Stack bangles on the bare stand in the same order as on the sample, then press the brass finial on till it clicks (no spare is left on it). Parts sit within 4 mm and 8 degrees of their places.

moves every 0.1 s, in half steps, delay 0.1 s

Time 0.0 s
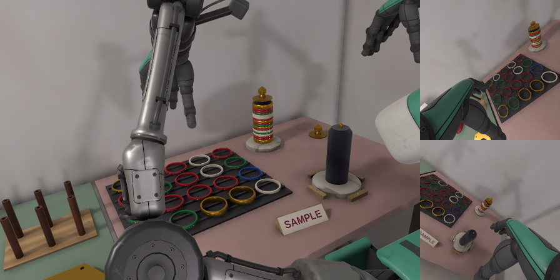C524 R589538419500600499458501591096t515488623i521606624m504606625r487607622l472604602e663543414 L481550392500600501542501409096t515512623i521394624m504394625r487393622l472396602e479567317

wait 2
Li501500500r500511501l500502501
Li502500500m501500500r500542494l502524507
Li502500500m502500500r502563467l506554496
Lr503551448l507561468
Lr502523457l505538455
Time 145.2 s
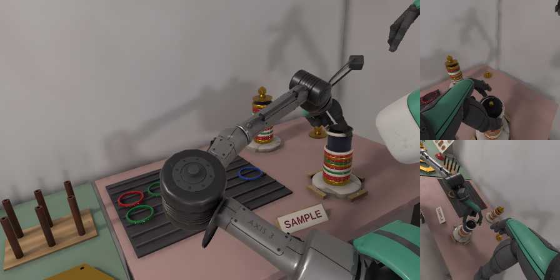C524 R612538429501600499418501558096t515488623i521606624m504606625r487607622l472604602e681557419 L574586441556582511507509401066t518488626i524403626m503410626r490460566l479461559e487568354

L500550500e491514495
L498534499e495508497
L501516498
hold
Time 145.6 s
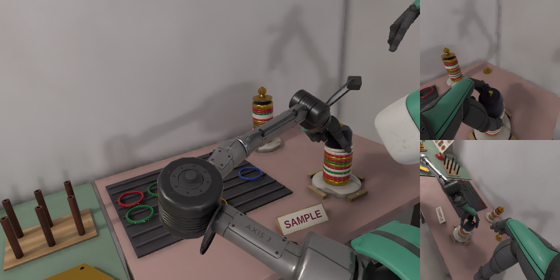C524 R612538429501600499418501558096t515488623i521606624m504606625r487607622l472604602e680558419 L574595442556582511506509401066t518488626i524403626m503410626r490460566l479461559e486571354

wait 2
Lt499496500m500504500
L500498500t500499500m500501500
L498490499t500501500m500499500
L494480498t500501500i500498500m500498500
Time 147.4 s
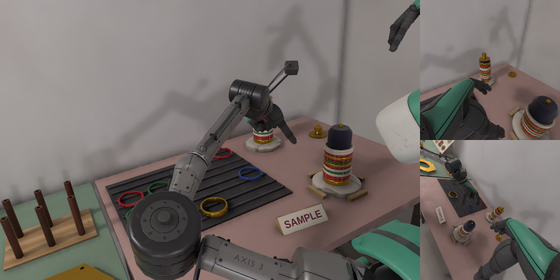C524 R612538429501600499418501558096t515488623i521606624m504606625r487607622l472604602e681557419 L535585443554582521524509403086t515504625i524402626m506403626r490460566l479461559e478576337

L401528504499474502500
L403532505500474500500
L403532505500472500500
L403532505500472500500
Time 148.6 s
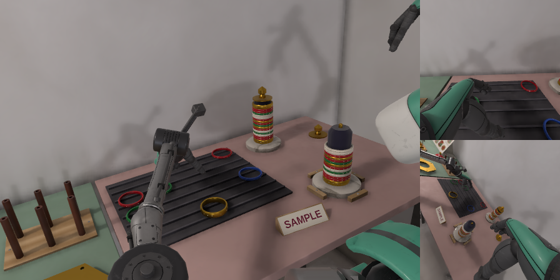C524 R612538429501600499418501558096t515488623i521606624m504606625r487607622l472604602e681557419 L469607448534582546573508432086t515504625i524402626m506403626r490460566l479461559e474587324

L418528505501486502500
L437522504e501498513
L466510503e501498504
Le500500500
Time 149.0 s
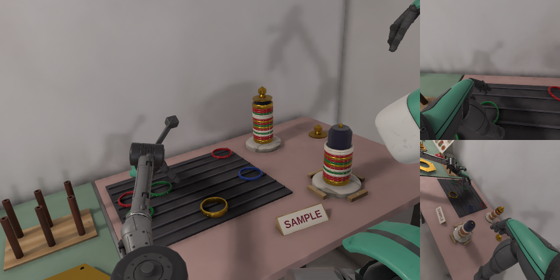C524 R612538429501600499418501558096t515488623i521606624m504606625r487607622l472604602e681557419 L453613449530582549578508438086t515504625i524402626m506403626r490460566l479461559e474587326

L501502498500498500500
hold
L501498498
L500502500
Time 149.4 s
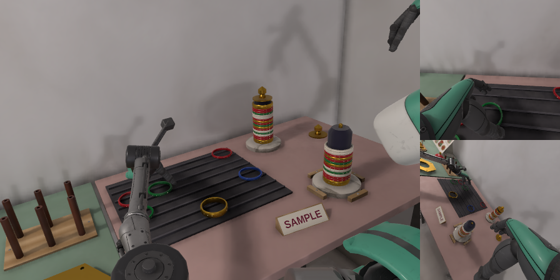C524 R612538429501600499418501558096t515488623i521606624m504606625r487607622l472604602e680558419 L452613449530582549578509438086t515504625i524402626m506403626r490460566l479461559e474588326

L499520498
L497540495
L497542495
L501530498
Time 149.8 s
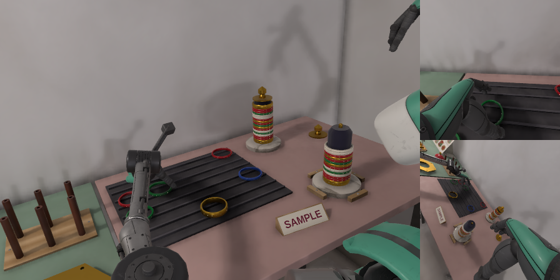C524 R612538429501600499418501558096t515488623i521606624m504606625r487607622l472604602e680558419 L452618448530582549578509438086t515504625i524402626m506403626r490460566l479461559e473589325

L502514501
hold
L500498500
hold
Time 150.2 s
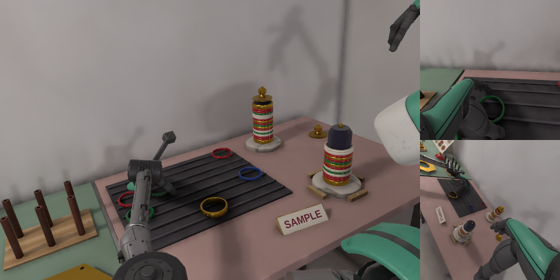C524 R612538429501600499418501558096t515488623i521606624m504606625r487607622l472604602e680558419 L452622448530582549578509438086t515504625i524402626m506403626r490460566l479461559e473590325

Lt500496500m498506500
Lt501487501
Lm498506500
Lt502488501m499506500
Lt501491500
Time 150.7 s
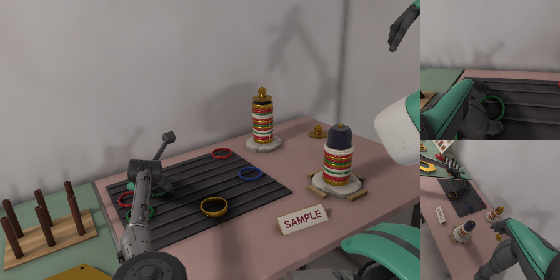C524 R612538429501600499418501558096t515488623i521606624m504606625r487607622l472604602e680558419 L452622448530582549578509438070t517491626i524402626m504410626r490460566l479461559e473590325

Lt501492500m500505500
Lt501492500m500506500
hold
Lt500493500
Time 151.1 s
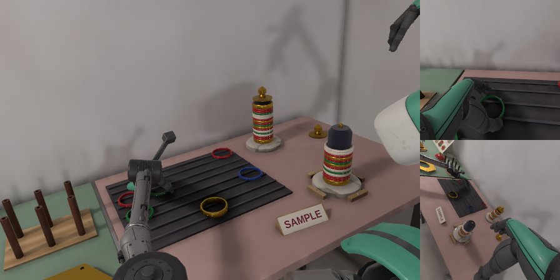C524 R612538429501600499418501558096t515488623i521606624m504606625r487607622l472604602e680558419 L452622448530582549578509438067t518488626i524402626m503411626r490460566l479461559e473590325

hold
Lt499494500
Lm501506499
hold
L501496498
L502482499
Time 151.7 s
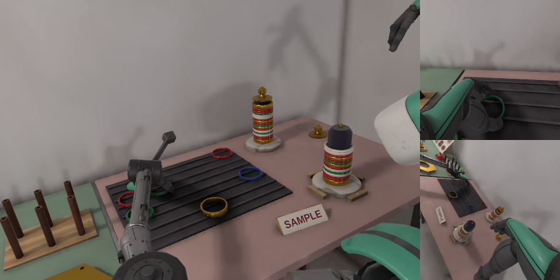C524 R612538429501600499418501558096t515488623i521606624m504606625r487607622l472604602e680558419 L452622448530582549578509438067t518488626i524402626m504411626r490460566l479461559e473590325

L508462500
L527440499
L547426496500502500500e502472499
L566422495500508500500e503474497
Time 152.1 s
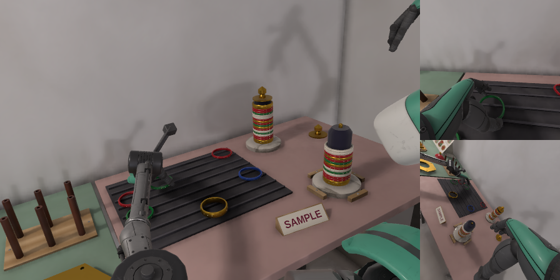C524 R612538429501600499418501558096t515488623i521606624m504606625r487607622l472604602e680558419 L456613448530582549578509438067t518488626i524402626m504411626r490460566l479461559e474587325

L580428495500514500500e502478499
L588440495498518499500
L590444497498522499500
L594448497500524500500
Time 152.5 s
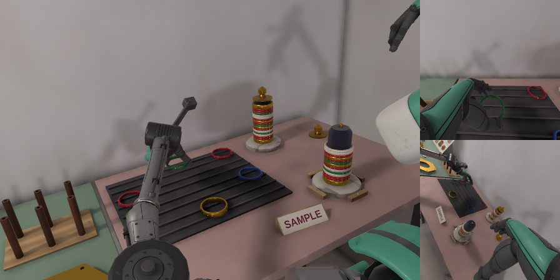C524 R612538429501600499418501558096t515488623i521606624m504606625r487607622l472604602e681558419 L473598447535582546571509431067t518488626i524402626m504411626r490460566l479461559e474583325

L597454493500524500500
L599456494500526500500
L601460496500526500500e507482514
L602466497498526499500e507476519
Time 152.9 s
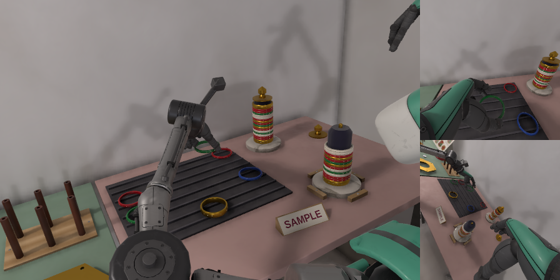C524 R612538429501600499418501558096t515488623i521606624m504606625r487607622l472604602e681557419 L494589446542582539558509419067t518488626i524402626m504411626r490460566l479461559e475580328

L603468495498528499500
L603470495501528498500
L603472495501528498500
L605476495500526500500
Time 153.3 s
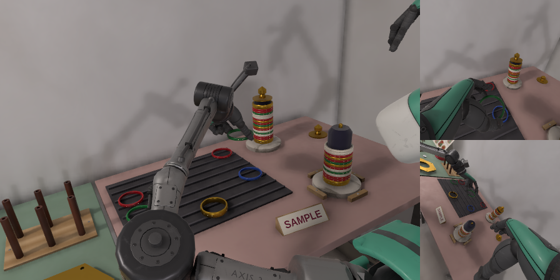C524 R612538429501600499418501558096t515488623i521606624m504606625r487607622l472604602e681557419 L513583445548582531543509410067t518488626i524402626m504411626r490460566l479461559e476577332

L605478495500526500500e514478533
L607480496500526500500
L607484496500524500500
L607486496501522498500
